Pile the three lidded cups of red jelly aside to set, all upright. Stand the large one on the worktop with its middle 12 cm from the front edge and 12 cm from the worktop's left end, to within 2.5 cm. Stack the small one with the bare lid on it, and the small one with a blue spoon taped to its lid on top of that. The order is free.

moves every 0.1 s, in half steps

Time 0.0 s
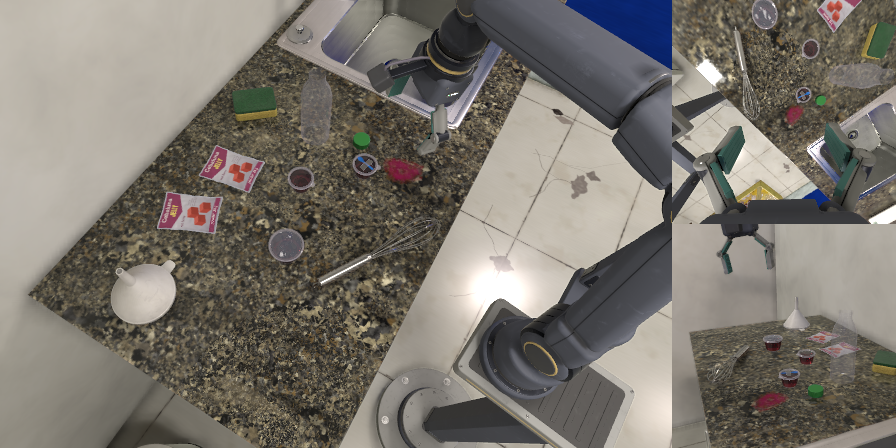C564 R536633357485599505459489591096e581571289

hold
R493508495499502502500
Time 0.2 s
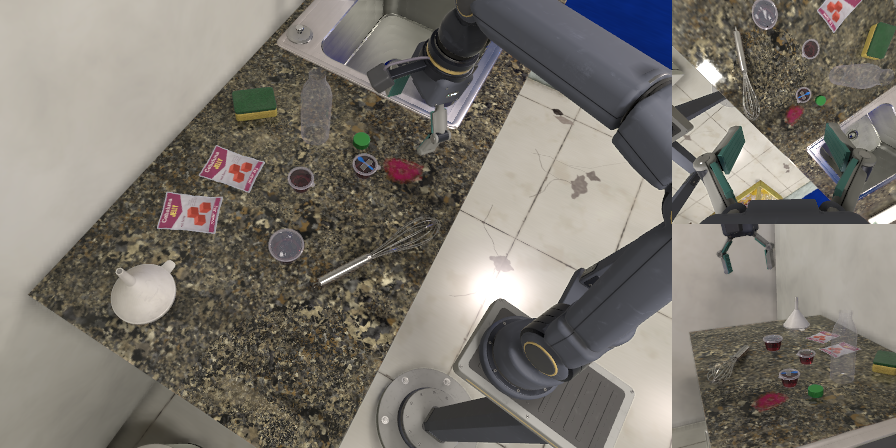C564 R536633357485599505459489591096e581571289

R483518488498504504500
R467534480494504508500
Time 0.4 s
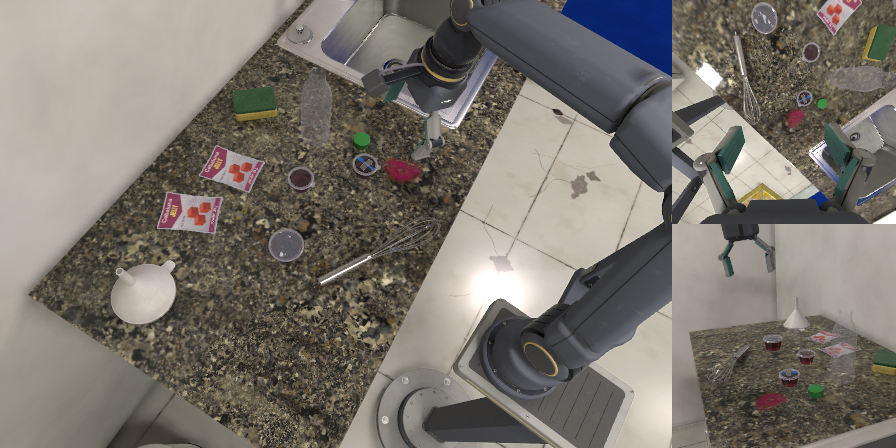C564 R534636356483598505461489592096e581571289

R452552471493506512500
R441566464492510514500
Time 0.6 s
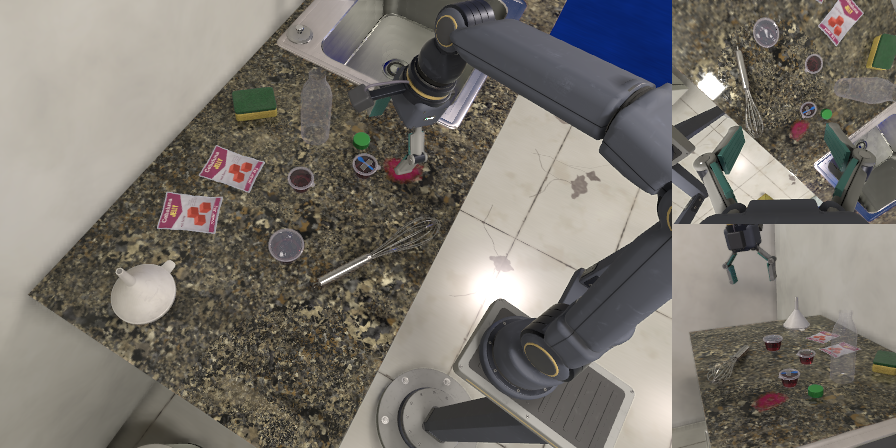C564 R528643352478598502464490593096e580571289

R435572459490512518500
R431574458490512519500
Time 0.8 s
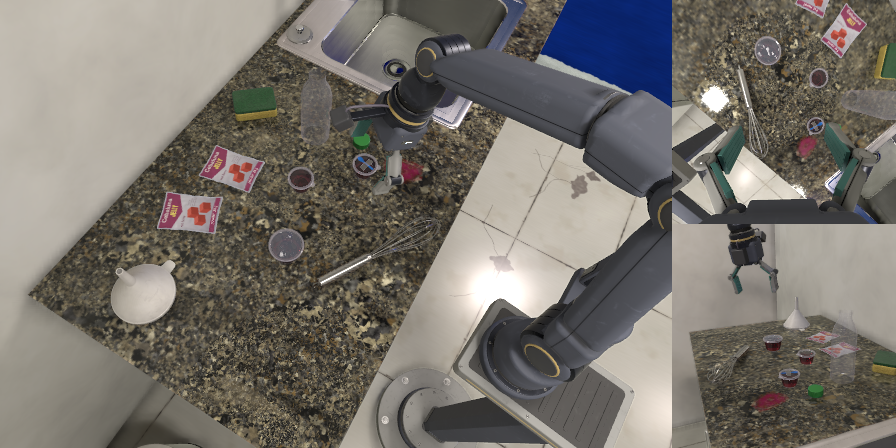C564 R520651347472596499469491595096e579572291

R431574458490510518500
R433576458490510518500
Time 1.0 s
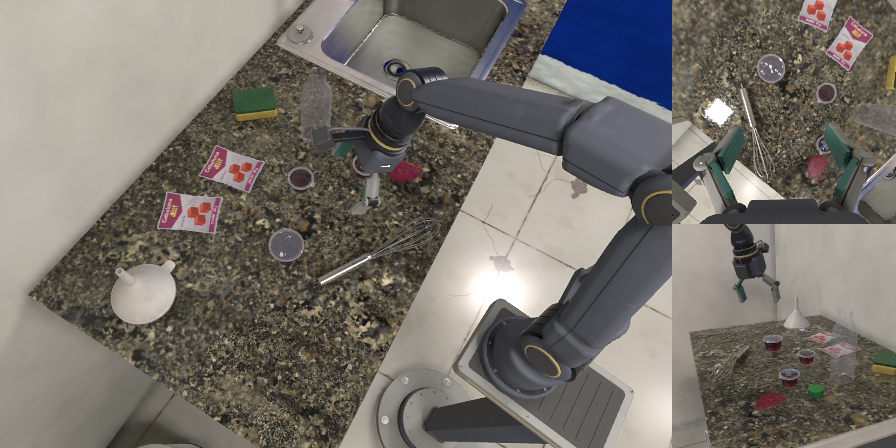C564 R514657344467594498473493596096e576572293

R430578459490512519500
R433578463490512519500
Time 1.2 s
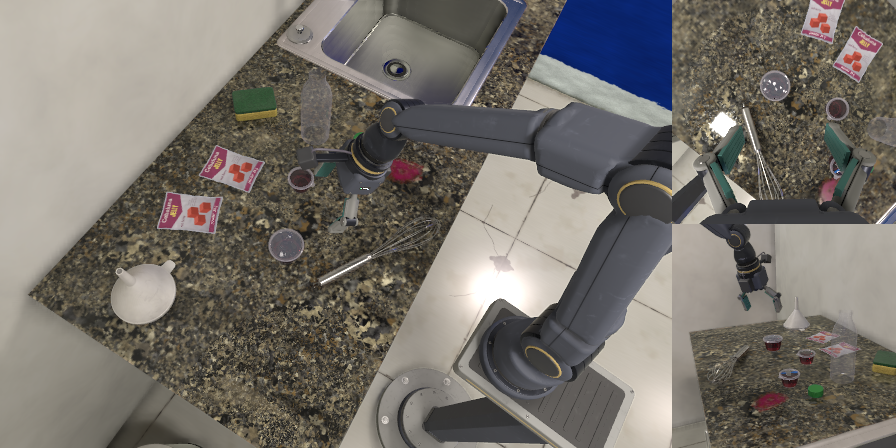C564 R505668338459591495479496598096e572574296

R435578464490512518500
R445570470493510517500
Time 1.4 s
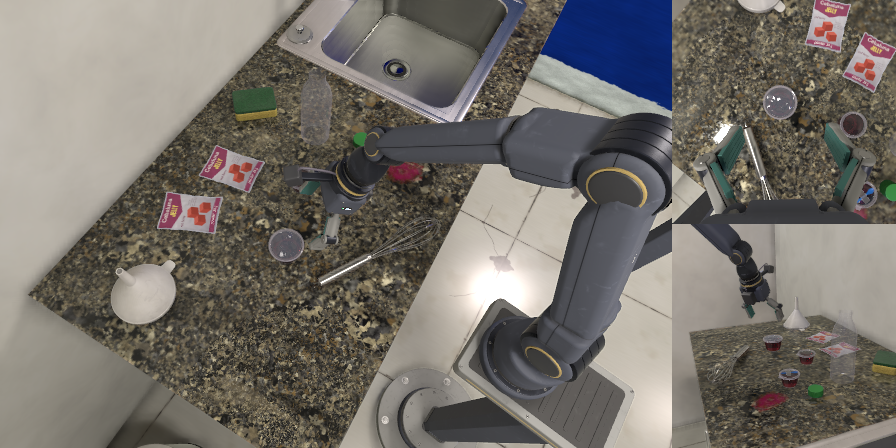C564 R498677334453588494483498599096e568576301

R458560480495508513500
R473544491496506509500
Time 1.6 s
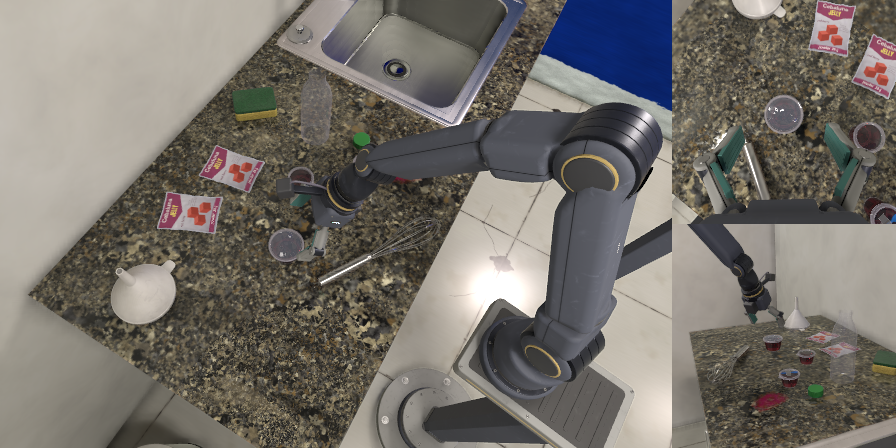C564 R494683333450586493486499599096e564578305

R486526496498504506500
R494512499498502504500
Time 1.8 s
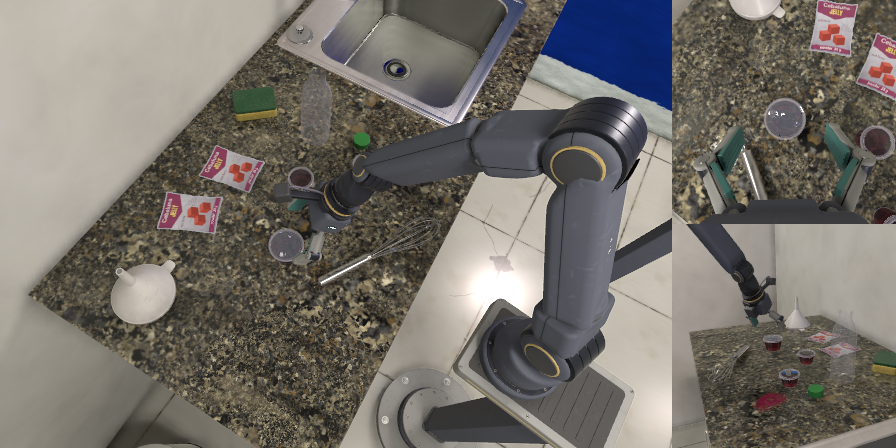C564 R493685332448585493487500599096e563580308

R497504501499500502500
hold
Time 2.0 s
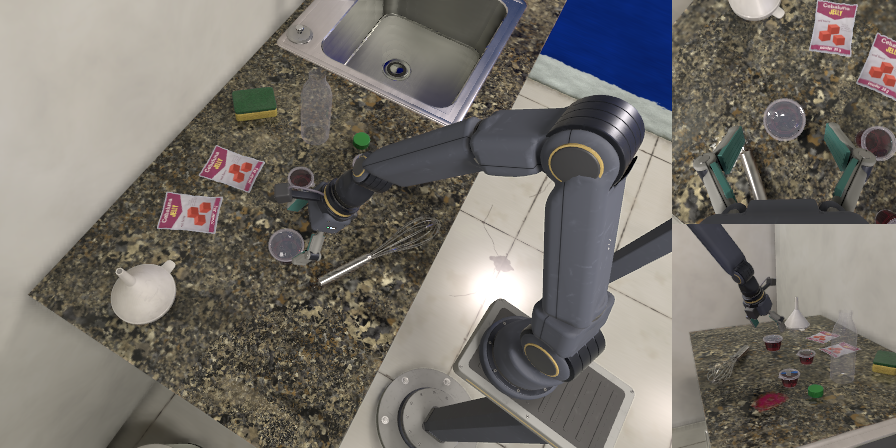C564 R493685333448585493487500599096e563580309

hold
R496510498
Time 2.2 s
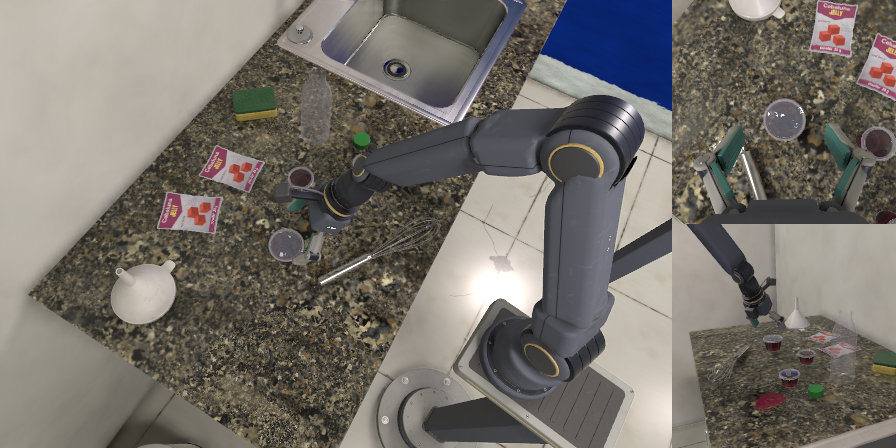C564 R493686333448585493487500599096e563580309

R492522499
R486536498
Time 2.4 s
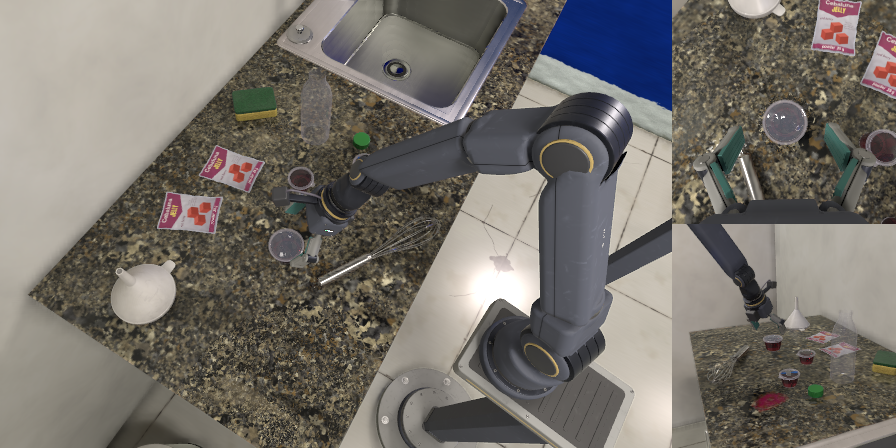C564 R492689332448585493487500599096e562582311

R482544501
R485540500
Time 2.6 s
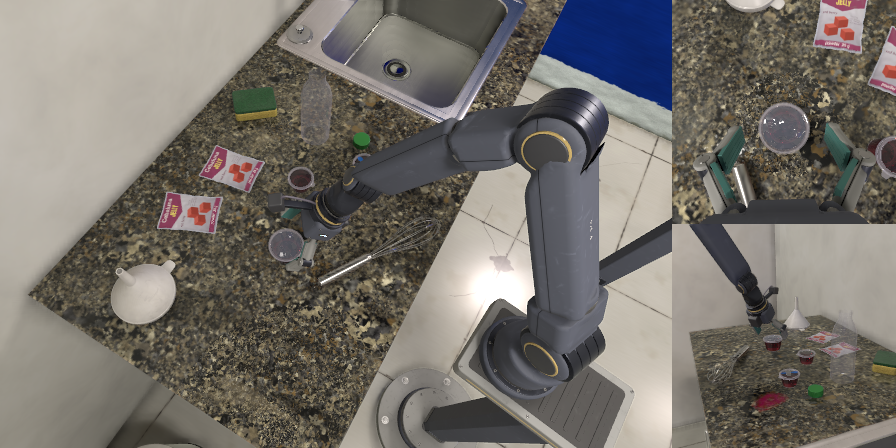C564 R490694332448585493487500599096e560585315

R487530499500500500470
R490522498
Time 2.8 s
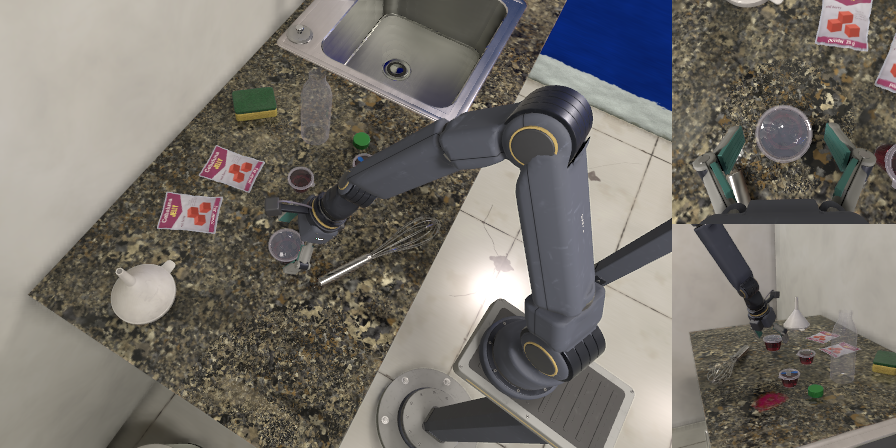C564 R488697332448585493487500599096e558587318

R494516499
R497508501
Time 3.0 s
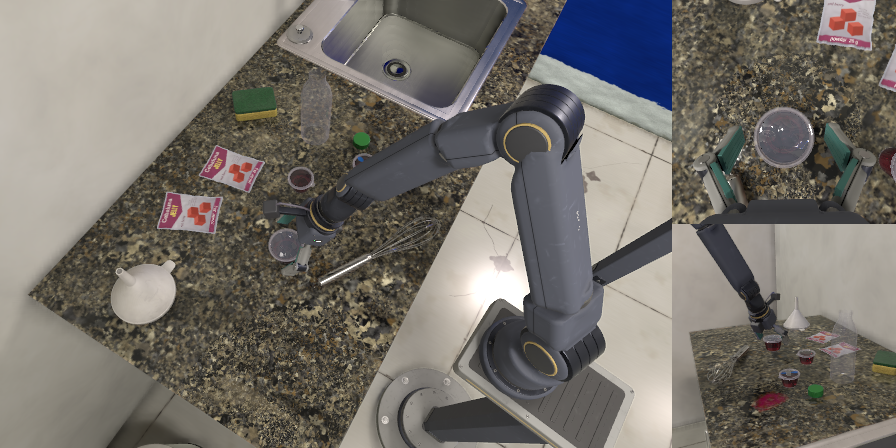C564 R488698332448585493487500599096e558589320

hold
hold
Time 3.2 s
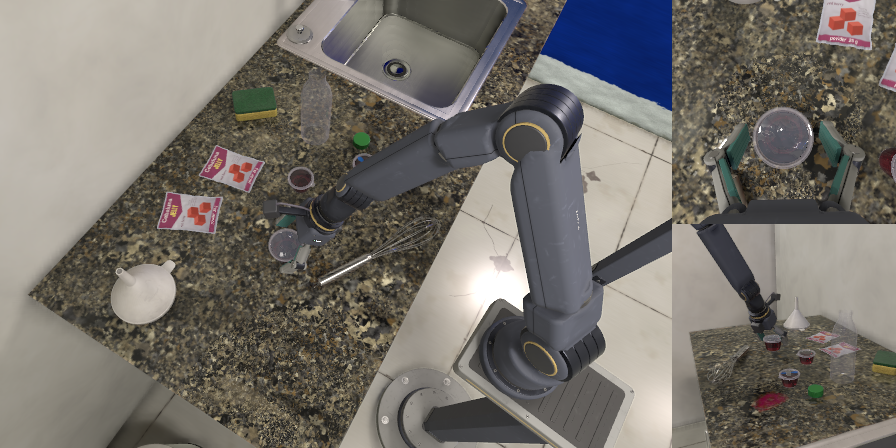C564 R488698332448585493487500599082e558589321

hold
hold
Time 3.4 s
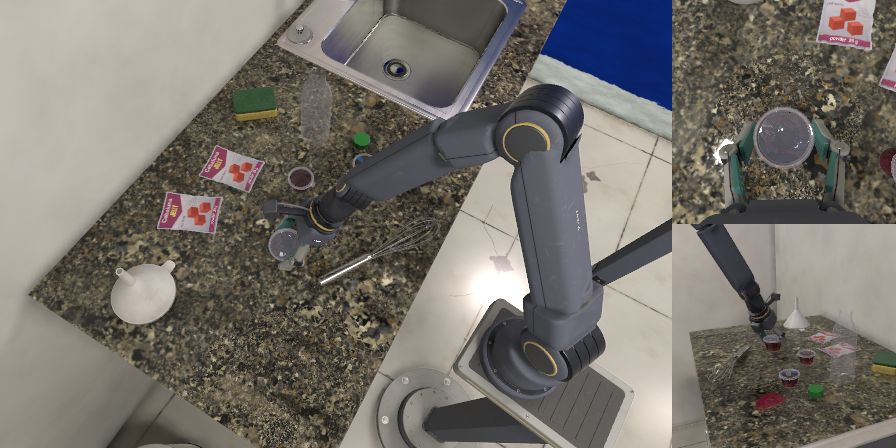C564 R488698332448585493487500599067e558589321

hold
hold
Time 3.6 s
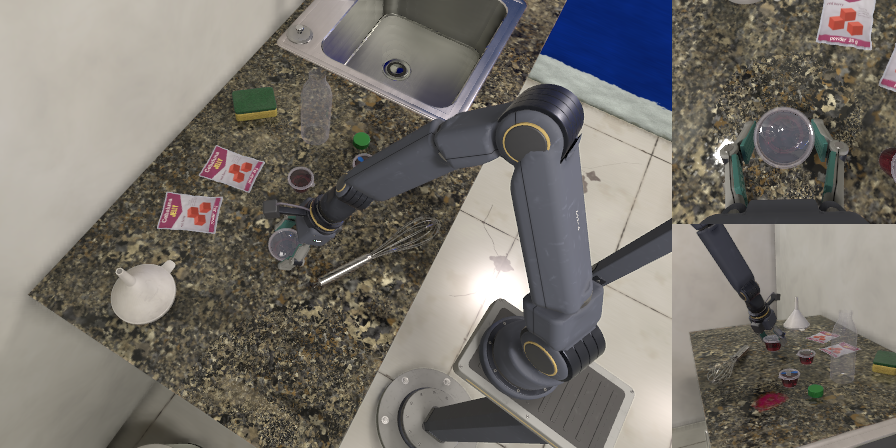C564 R488698332448585493487500599067e558589321

hold
R500484500
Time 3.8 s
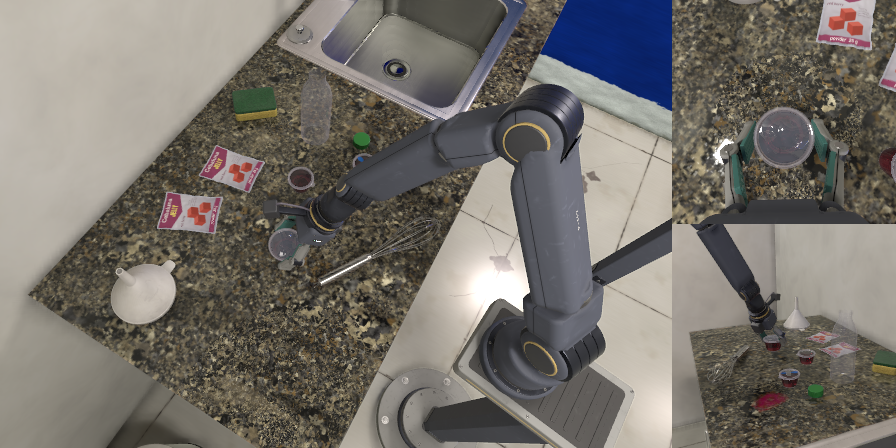C564 R488698332448585493487500599067e558589321

R500466496500498500500
R502450479500492500500
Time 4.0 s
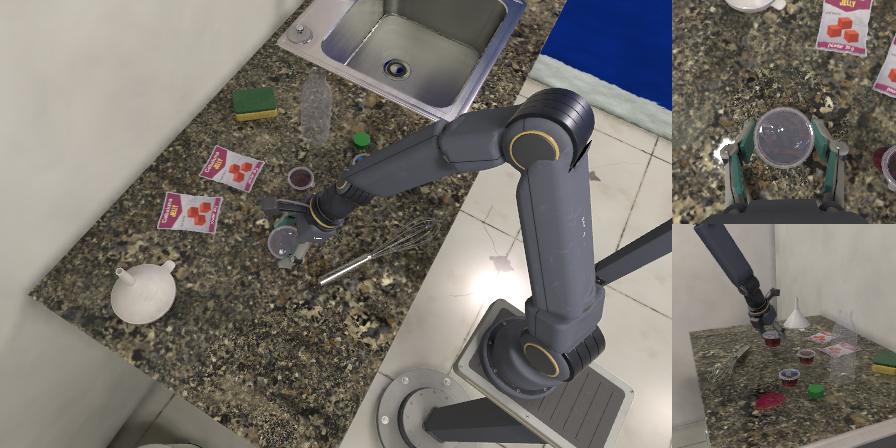C564 R488693331448585492486500599067e558586317

R505442458500486500500
R505454432500476500500
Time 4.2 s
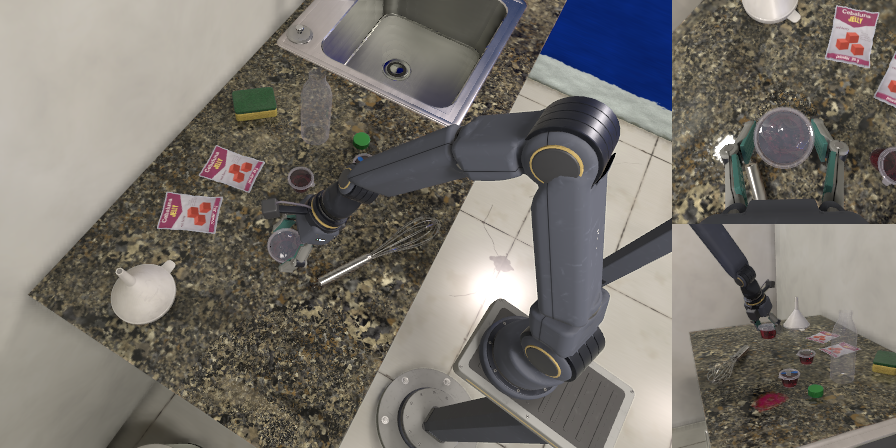C564 R488687326448585489479500598067e559582310

R506472409500466500500
R509488397500464500500
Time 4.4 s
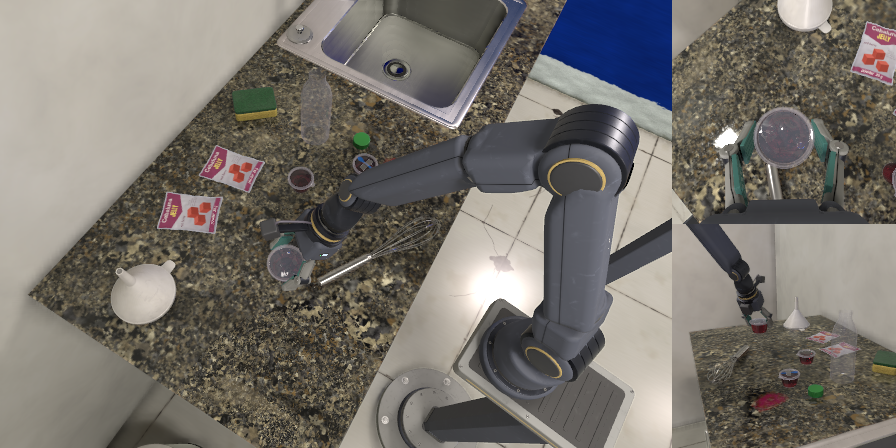C564 R489685315450585482466500594067e561580306

R510496395500464500500
R510500395498464499500
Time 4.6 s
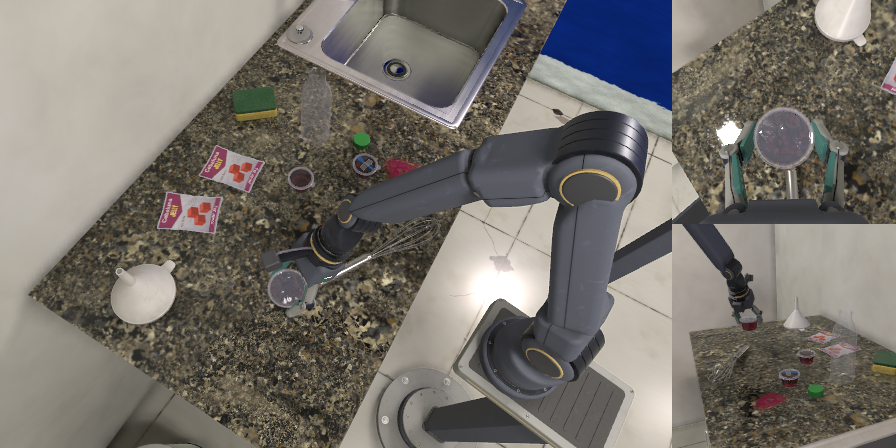C564 R490685303453585476453500589067e562578303

R509500397498464499500
R509504397500464500500
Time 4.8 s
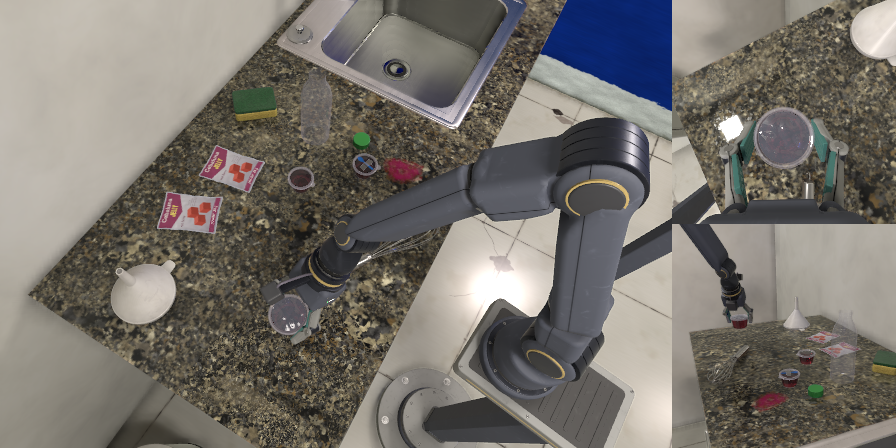C564 R491685292457585469442500581067e561578301

R510512400500464500500
R509520417497468501500
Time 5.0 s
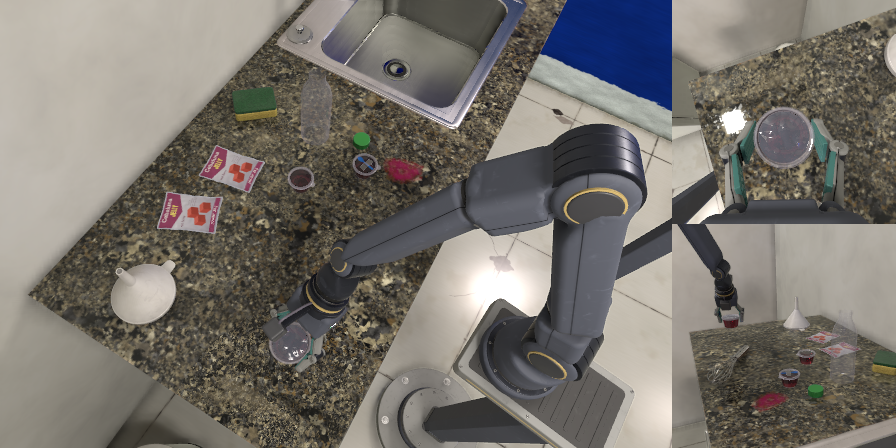C564 R492686281462585464431500573067e560578299

R507526438497474501500e474516520
R503524462500482500500e476516520
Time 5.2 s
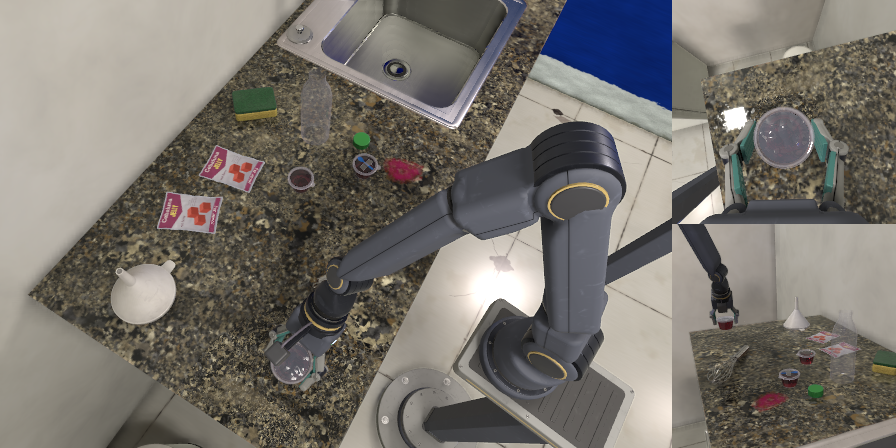C564 R493690275465585460425500566067e557580301

R501518483500490500500
R501510494
